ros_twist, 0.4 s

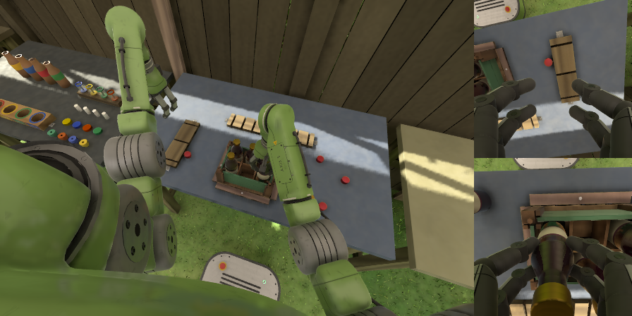R 468 38 164, 0 0 -100, 0 100 0, 30, tips 19 -23 146, 18 23 146, -18 22 146, -18 -23 146. L 494 424 312, 0 -1 -100, 22 98 0, 42, tips 19 29 147, 18 -29 147, -18 -29 147, -18 29 146. Base. Camera 99 23 810, 49 16 -85, 32 -95 0

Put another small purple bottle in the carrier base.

right_twist: {linear: {x: -0.001, y: 0.001, z: -0.095}, angular: {x: 0.00, y: 0.00, z: 0.00}}
right_gripper: {position: 0.015}
right_thumb: {thumb_x: 0.002, thumb_y: -0.012, thumb_z: 0.005}
right_index: {index_x: 0.000, index_y: 0.019, index_z: 0.012}
right_middle: {middle_x: 0.000, middle_y: 0.019, middle_z: 0.012}
right_ring: {ring_x: 0.000, ring_y: -0.017, ring_z: 0.010}
left_twist: {linear: {x: 0.000, y: 0.000, z: 0.000}, angular: {x: 0.00, y: 0.00, z: 0.00}}
left_gripper: {position: 0.042}
left_thumb: {thumb_x: 0.000, thumb_y: 0.000, thumb_z: 0.000}
left_index: {index_x: 0.000, index_y: 0.000, index_z: 0.000}
left_middle: {middle_x: 0.000, middle_y: 0.000, middle_z: 0.000}
left_ring: {ring_x: 0.000, ring_y: 0.000, ring_z: 0.000}
cmd_vel: {linear: {x: 0.000, y: 0.000}, angular: {z: 0.000}}
